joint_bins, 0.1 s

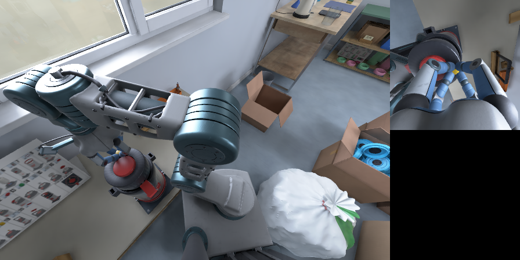R joints -62 -8 -15 109 1 86 88, 230 384 359, 0 1 -100, 94 -33 0, 10, tips 0 -13 157, 14 0 157, 0 16 157, -15 0 157. Torso joints 590. Base. Camera 9 152 788, 53 -8 -84, -14 -99 0

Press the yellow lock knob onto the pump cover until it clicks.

128 128 128 126 128 129 127 0 128 128 128 128 128 128 128 128 128 128 128 128 128 128 128 128
